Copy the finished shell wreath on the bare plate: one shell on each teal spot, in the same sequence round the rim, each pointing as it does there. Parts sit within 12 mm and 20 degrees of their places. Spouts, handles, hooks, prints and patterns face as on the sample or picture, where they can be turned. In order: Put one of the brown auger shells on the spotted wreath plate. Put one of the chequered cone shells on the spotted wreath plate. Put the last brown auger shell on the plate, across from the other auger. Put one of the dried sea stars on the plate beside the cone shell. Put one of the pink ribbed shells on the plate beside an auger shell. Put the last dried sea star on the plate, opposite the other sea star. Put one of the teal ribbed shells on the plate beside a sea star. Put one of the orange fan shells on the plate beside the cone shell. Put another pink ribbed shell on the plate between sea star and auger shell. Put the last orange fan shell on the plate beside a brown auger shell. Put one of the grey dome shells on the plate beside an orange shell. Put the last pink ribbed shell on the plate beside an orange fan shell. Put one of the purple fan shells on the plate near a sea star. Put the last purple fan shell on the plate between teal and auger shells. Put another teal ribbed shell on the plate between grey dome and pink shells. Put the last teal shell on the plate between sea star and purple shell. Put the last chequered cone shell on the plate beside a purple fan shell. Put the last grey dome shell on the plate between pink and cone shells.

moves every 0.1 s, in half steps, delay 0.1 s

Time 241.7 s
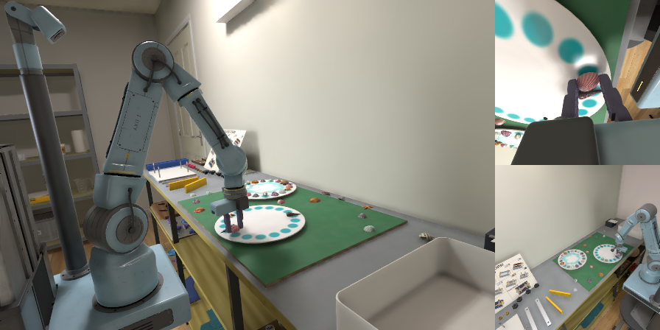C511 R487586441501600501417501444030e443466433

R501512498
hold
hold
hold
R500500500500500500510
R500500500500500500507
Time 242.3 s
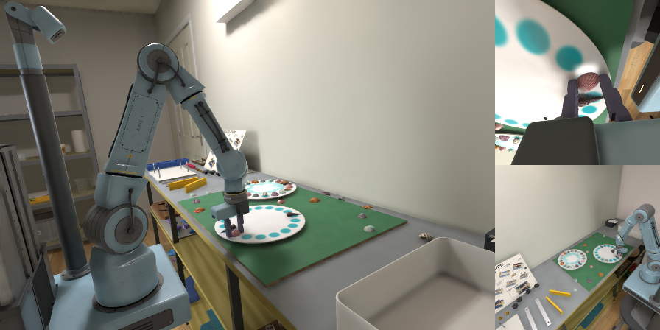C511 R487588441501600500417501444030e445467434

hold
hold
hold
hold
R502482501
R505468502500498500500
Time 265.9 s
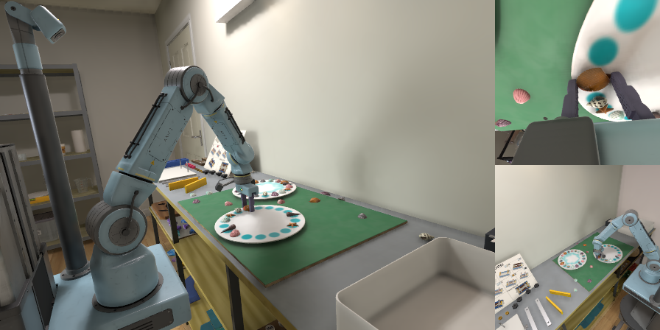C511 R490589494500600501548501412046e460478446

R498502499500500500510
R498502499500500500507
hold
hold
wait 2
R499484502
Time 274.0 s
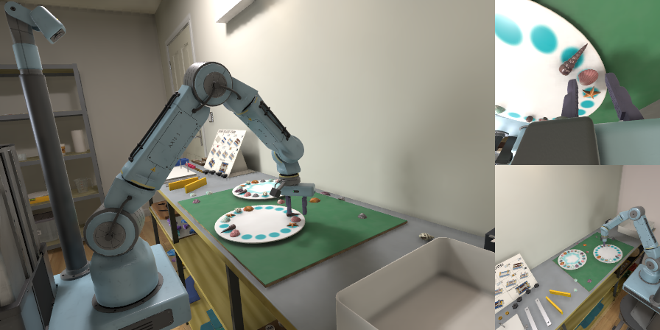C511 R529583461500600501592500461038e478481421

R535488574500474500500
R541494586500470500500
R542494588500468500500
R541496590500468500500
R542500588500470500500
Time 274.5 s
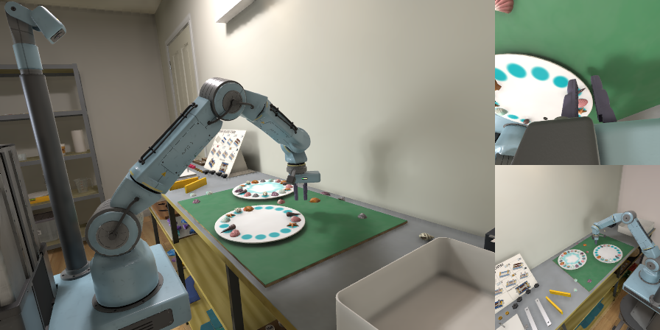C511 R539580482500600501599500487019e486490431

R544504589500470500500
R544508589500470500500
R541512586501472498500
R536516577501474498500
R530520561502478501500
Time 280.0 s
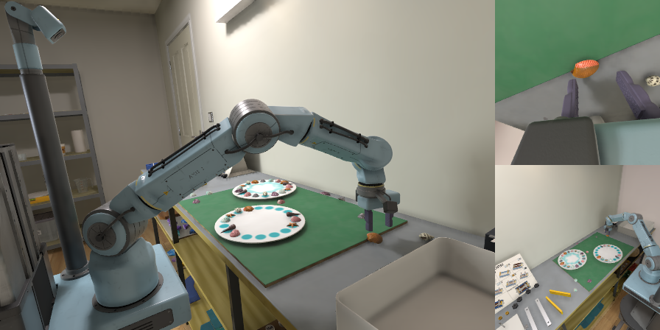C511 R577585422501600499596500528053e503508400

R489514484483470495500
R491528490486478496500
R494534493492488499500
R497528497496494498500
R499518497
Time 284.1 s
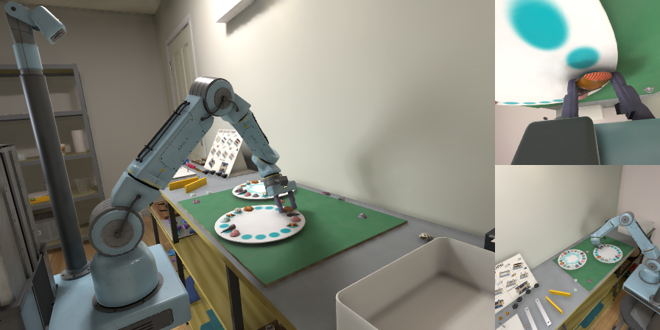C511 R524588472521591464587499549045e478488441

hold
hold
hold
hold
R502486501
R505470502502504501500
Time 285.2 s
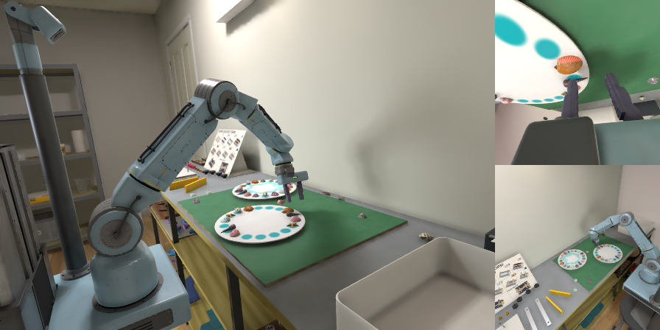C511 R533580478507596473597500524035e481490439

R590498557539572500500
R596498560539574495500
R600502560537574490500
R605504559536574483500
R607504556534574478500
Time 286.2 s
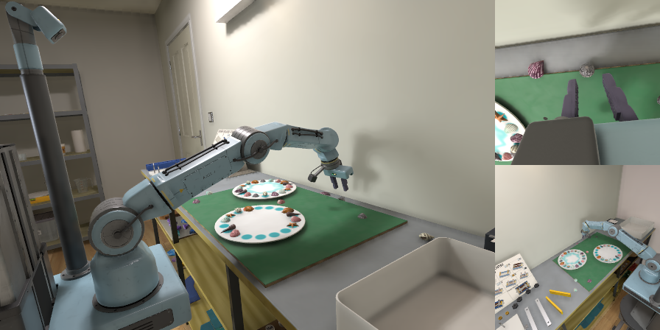C511 R582580505529594519553501415034e500524449

R512502507
R505502502
hold
R500502500
hold
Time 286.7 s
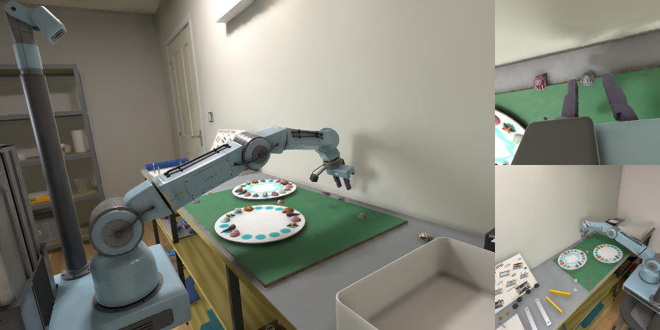C511 R585580506533593519548501413034e501528451

hold
R500506500
R499514502
R498530504
R498544504
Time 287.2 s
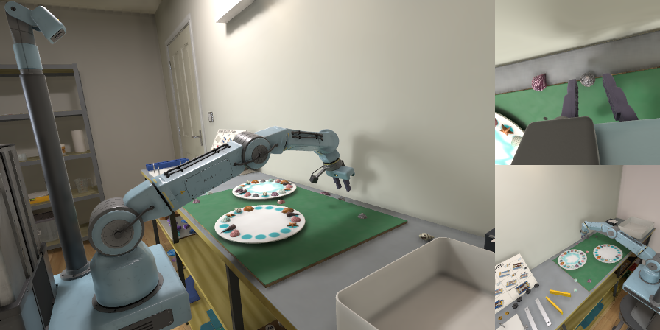C511 R585582506533592519548501413034e501528451

R499548502
R500540500
R500528500
R500518500
R500508500
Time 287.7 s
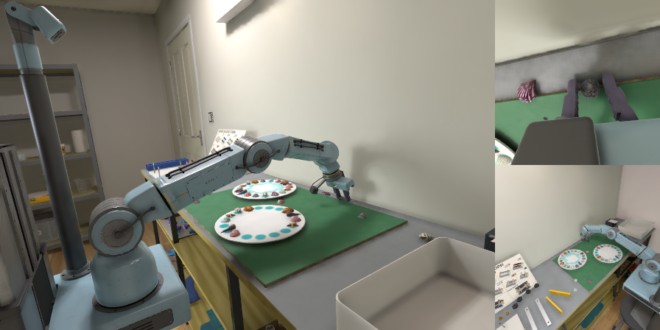C511 R585592507533592519548501413034e501532452

R500504500
R500502500500500500485
hold
hold
hold
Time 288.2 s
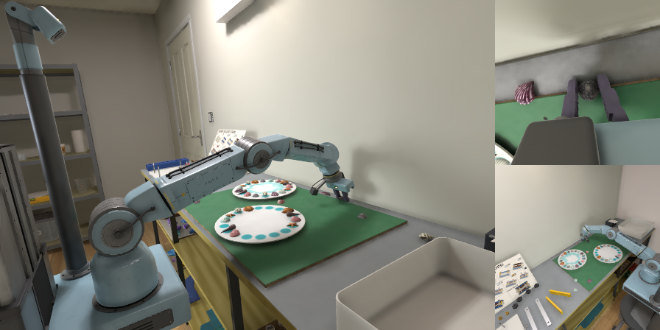C511 R585593507533592519548501413028e502532452

hold
hold
R497482501500500500490
R494466499
R477452497501504498500
R459454493502508496500e471410481
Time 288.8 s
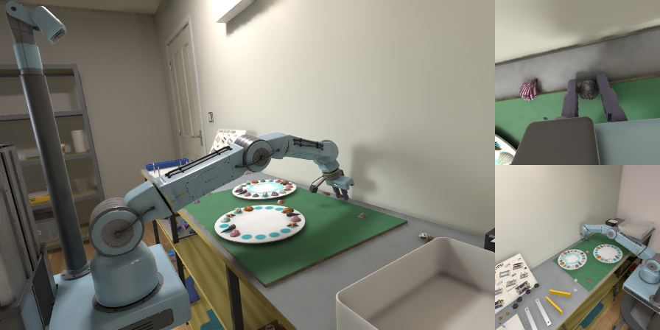C511 R584589507533592519548501413027e501530451

R440458491503512493500e459394480
R431468489503514493500
R422476488503514493500
R414484486501516492500
R406490485502518490500
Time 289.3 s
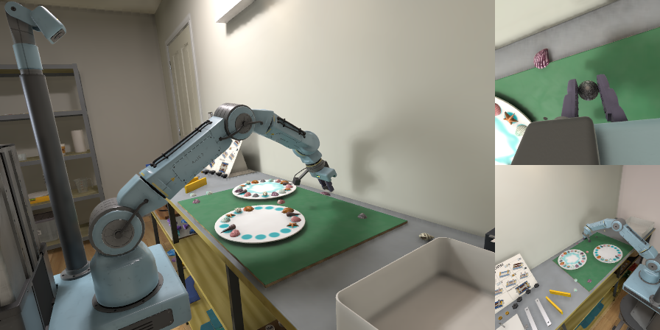C511 R568579504540590518539501408027e489504448

R400494484502518490500
R394498482502520490500
R398500483502520490500
R408502486502518490500
R414504486501516492500e410474535
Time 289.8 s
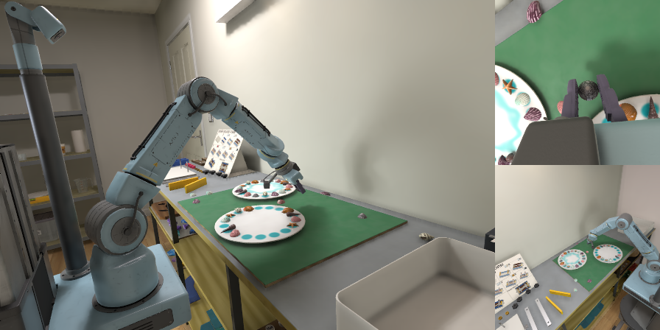C511 R541578500551585513522501403027e463485455

R412508487500516491500e413482534
R408512486500518489500e404490539
R408520486500518489500e401502546
R408528486500518489500e399512550
R426530489500516491500e414520545
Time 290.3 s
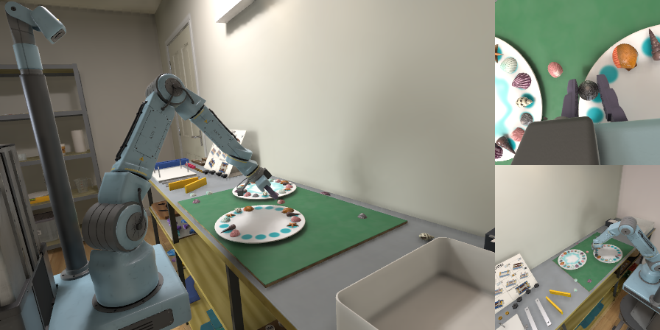C511 R517581496560580505507501400027e437481465

R449528493501512494500e434526541
R473522497502506496500e460522531
R490514498
R498508499
hold
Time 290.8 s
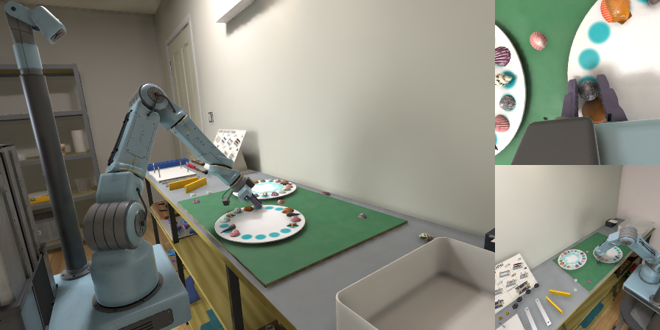C511 R505587494564577500499501400027e422487475

hold
hold
R500500500500500500510
R500500500500500500506
hold
hold
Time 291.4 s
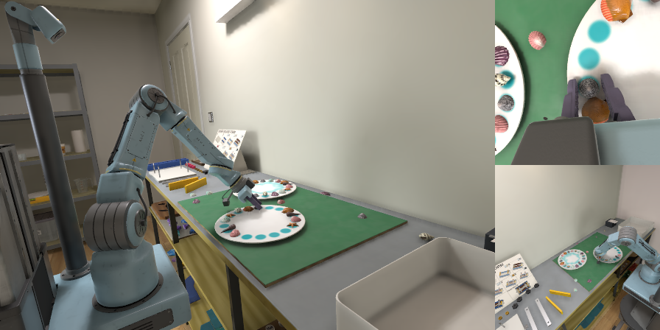C511 R505588494564577500499501400033e422487475

hold
hold
R500484500500502500500
R504468502499504502500
R512466507500508509500
R522474514502516516506
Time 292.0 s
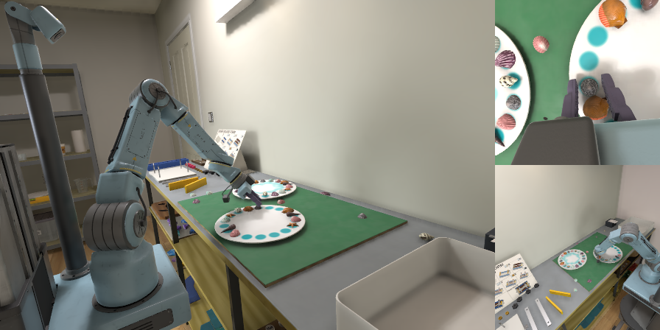C511 R505583494563578499497501400033e425483471

R535484520503526523500e583492467
R541494527504534530500e586512483
R546502534508538536500e594526489
R549502533512540538500e595536492
R549502533516540538500e589542496
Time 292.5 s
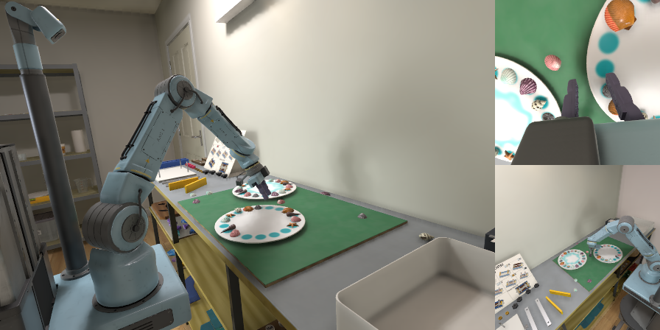C511 R515580501539591488468501405039e447483462

R547504536519542537500e583548500
R544508535519540532500
R538514532518536528500
R530520526516530523500
R522524519513520515500
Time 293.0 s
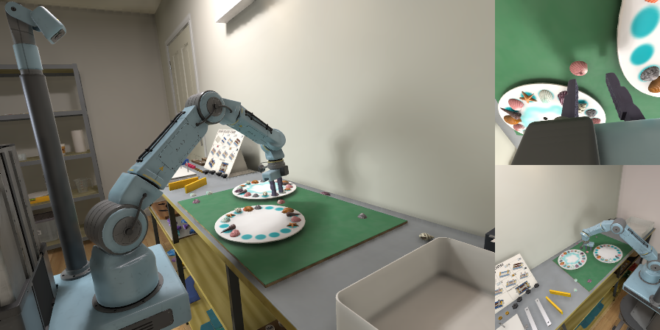C511 R527582510505600496436500423039e469495462

R511520509508510508500
R505514502
hold
R500502500
hold
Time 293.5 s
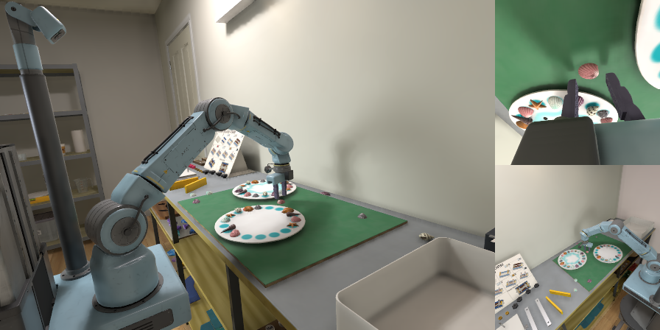C511 R529586512500600501431500428039e475501462

hold
R501516503500496500500
R501530503500492500500
R501530503500494500500
R500518500
R500508500
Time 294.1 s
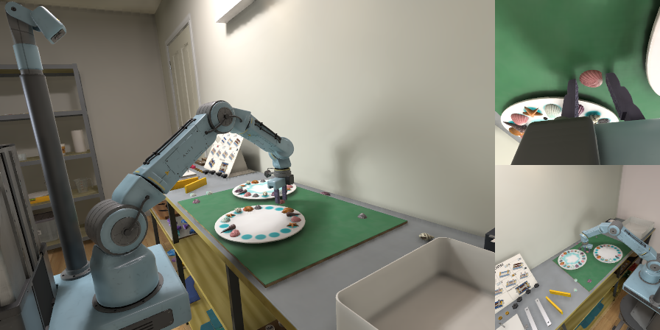C511 R529591513500600501434500425039e476503463

hold
hold
R500500500500500500485
hold
hold
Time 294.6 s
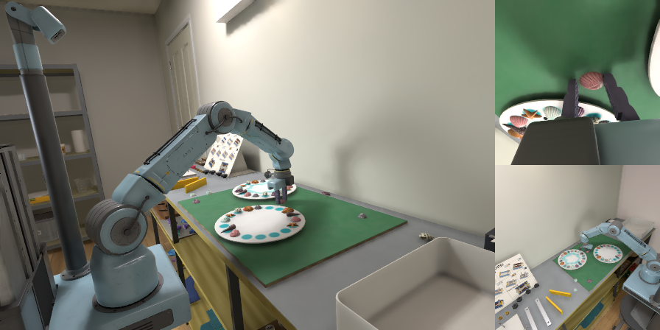C511 R530592513500600501433500425032e476503464

hold
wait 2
R498484499500500500490
R498466495500498500500
R495454476500494500500
R490456454500490500500
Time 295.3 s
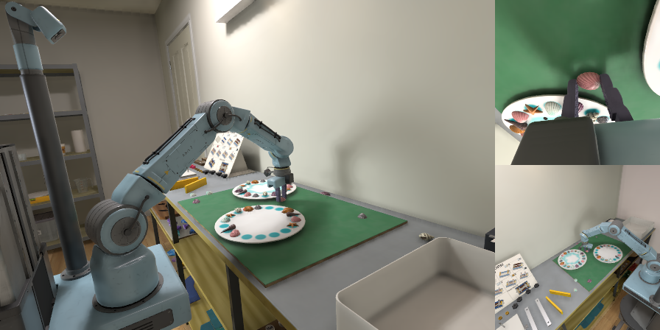C511 R529588512500600501434501425031e475501463

R484466427500484500500
R479484410500478500500
R480510412500480500500
R482524427500484500500
R490530454499488502500
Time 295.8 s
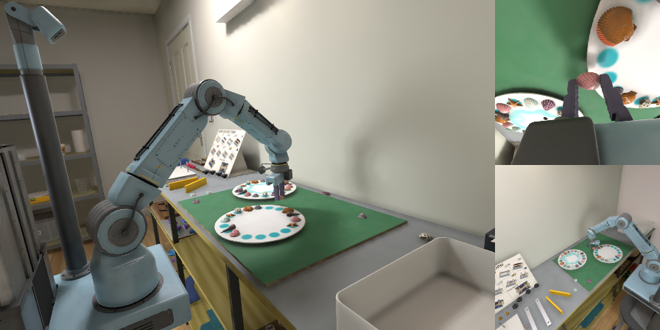C511 R525582493501600501446501416031e471488450

R494526478
R499520493
R499512497
hold
hold
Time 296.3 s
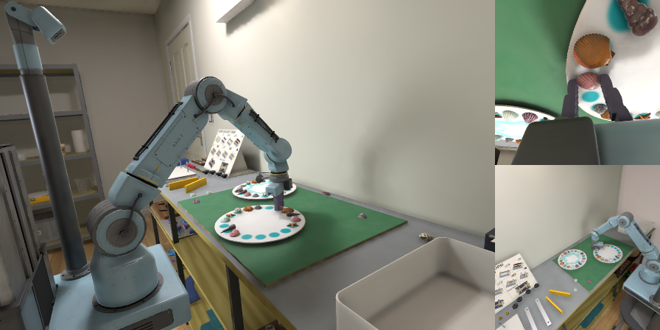C511 R523588487500600501451501413031e472487447

hold
R502500501500500500510
R502500501500500500506
hold
hold
hold
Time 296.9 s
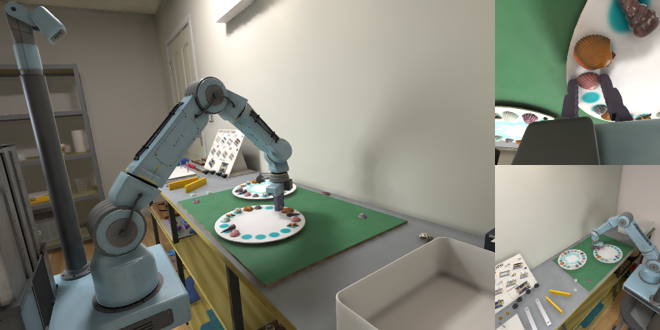C511 R524588487500600501450501413032e473487447

hold
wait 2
R500484500
R505468504499496497500
R518464514498490495500
R534472528495484491503
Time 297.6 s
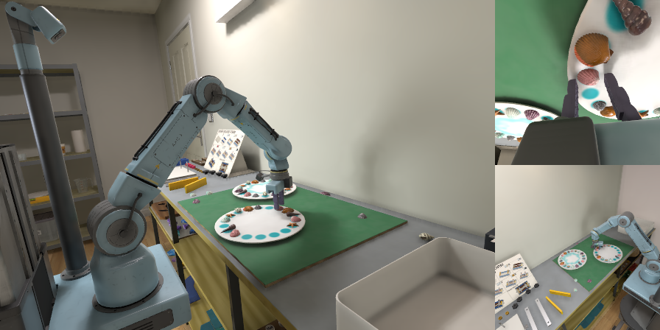C511 R524585487501600501451501413037e471486447

R552480545492474488500
R568486559490466483500
R579492568489462480500
R582492571491460476500
R584496572493460475500
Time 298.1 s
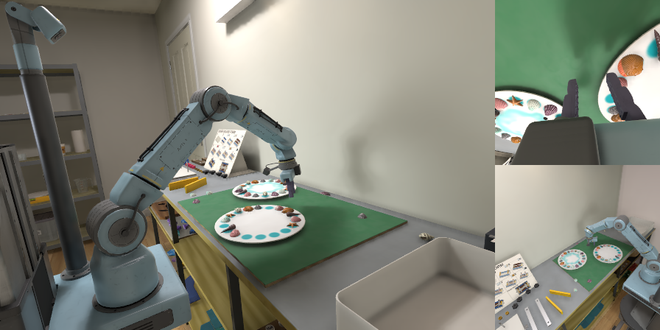C511 R539579500514599495475499403040e475495455

R585498570495460476500
R585502570498460475500
R580504570500460476500
R577506569502462477500
R571508562503464477500
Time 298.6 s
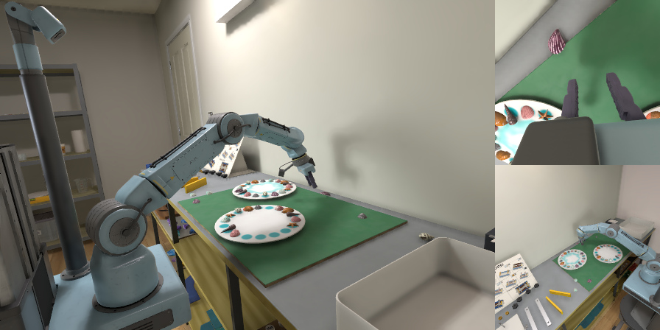C511 R561579519536593501512496401040e483514465

R551502547504472482500
R534494532503482488500
R519494517503490493500
R512500507
R505502502
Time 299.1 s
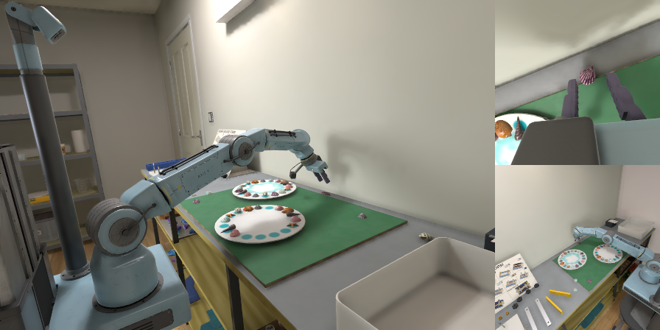C511 R573579530547587512533495406040e489530469

hold
hold
hold
R499506502502498501500
R497514501502494501500
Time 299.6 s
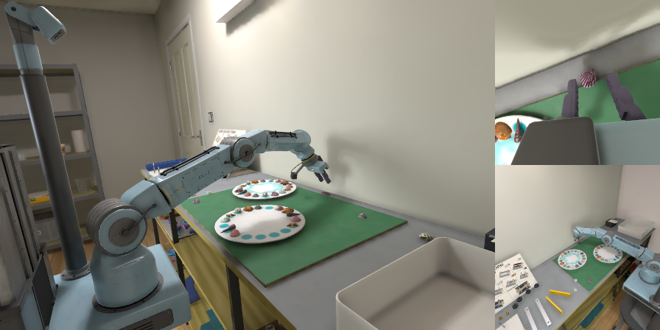C511 R574579530548587513533495406040e489532469

R497530501502490501500
R497544501502488501500
R499548502502492501500
R500540500502496501500
R500528500
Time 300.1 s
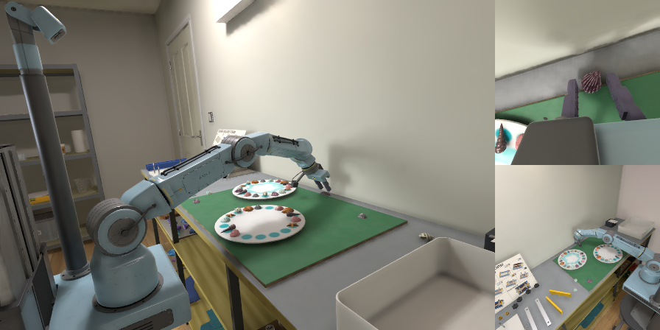C511 R573589531546587518540497409040e490531468

R500516500
R500508500
R500504500
R500502500
R500500500500500500486
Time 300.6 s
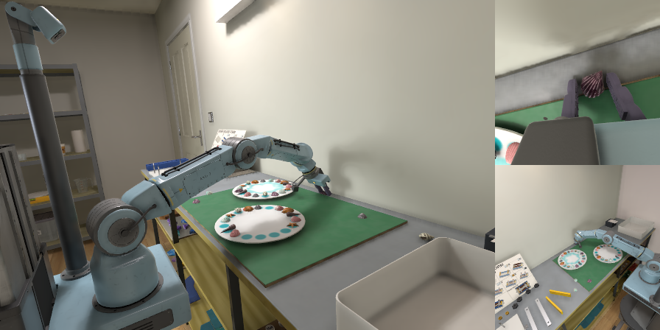C511 R573592531546587518541498409040e491532467

hold
hold
hold
hold
hold
R498484499500498500490
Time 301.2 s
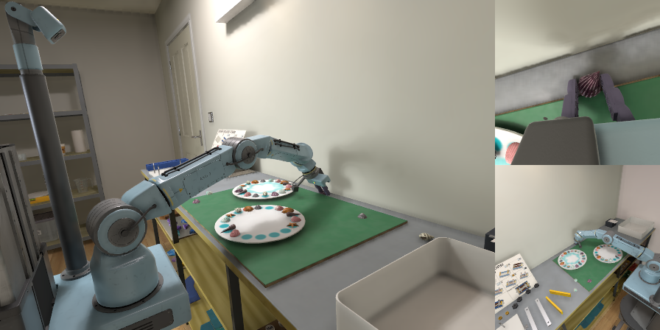C511 R573592531546587518541498409032e491532467

R495466496500496500500
R487456481500488500500
R475458467500478500500e498410449
R466462452501470498500
R459470445503464497500
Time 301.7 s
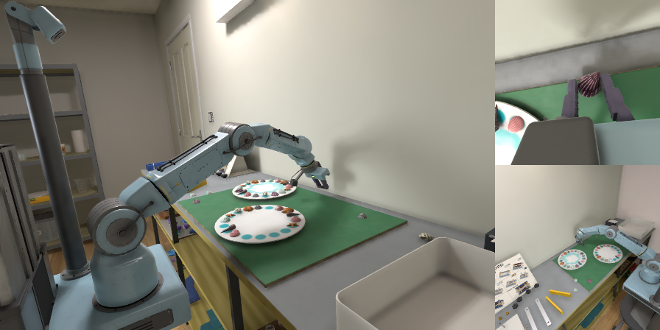C511 R570583526544587524552497414032e490520462

R456478441503462499500
R451482432503456499500
R444488423504448500500e507440385
R439492414504444500500e508450379
R438494412504444500500e509464375
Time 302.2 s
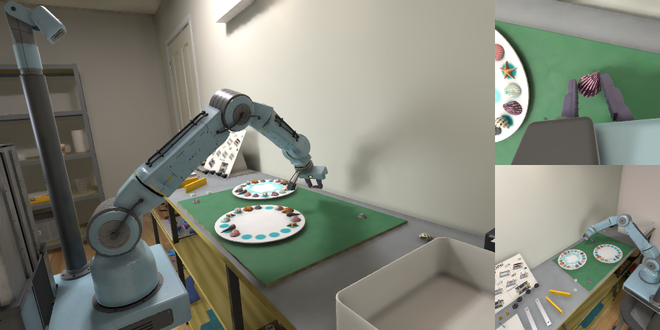C511 R556578507532585542582498442032e490498436

R438494412504444500500e509478375
R440496412506444501500e510492378
R442498413505444502500
R443500411505442502500
R440502399505438502500
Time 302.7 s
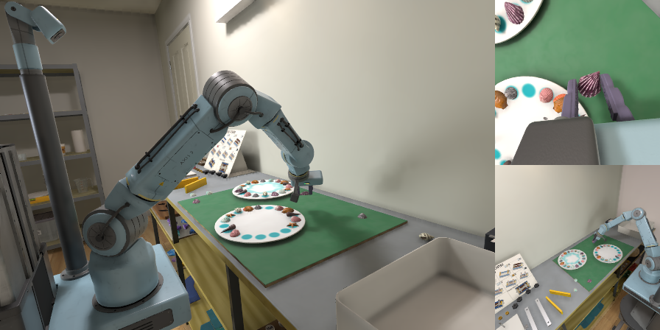C511 R540576483508582556600497490032e492492403

R435504390507434505500
R432506387507430505500
R435510386506428507500
R435512384504430506500
R440518388503432508500
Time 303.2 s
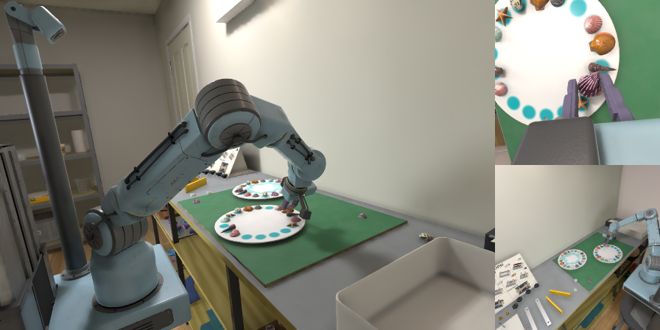C511 R522578454471580553586498551032e492500372

R445526397503436508500
R455532410501444507500
R466530434500460504500
R480526461500476504500
R493520482498488504500
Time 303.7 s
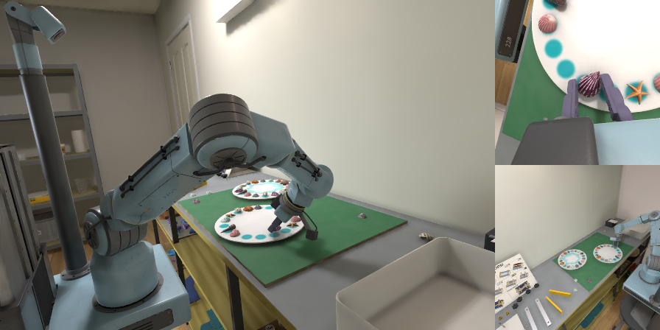C511 R509584432446577534553499585032e490507359

R499514493499496502500
hold
hold
hold
R500500500500500500510
R500500500500500500506
